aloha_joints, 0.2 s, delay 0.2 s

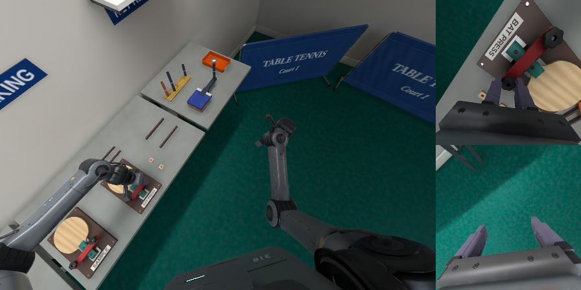R joints 8 -4 16 94 33 -94 109, 472 -355 95, 17 9 -98, 37 -93 -2, 94. L joints 44 57 -72 92 -69 -24 102, 408 355 72, 0 0 -100, 26 97 0, 29. Torso joints 578. Base. Camera 214 -13 865, 35 -9 -93, -24 -97 0
[0.776, 0.993, -1.249, 1.614, -1.207, -0.417, 1.786, 0.31, 0.137, -0.061, 0.288, 1.647, 0.580, -1.637, 1.908, 1.00, 0.578, 0.000, 0.000, 0.000]

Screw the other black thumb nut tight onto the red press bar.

[0.864, 1.006, -1.378, 1.630, -1.161, -0.382, 0.975, 0.00, 0.137, -0.059, 0.286, 1.650, 0.580, -1.641, 1.909, 1.00, 0.577, 0.000, 0.000, 0.000]
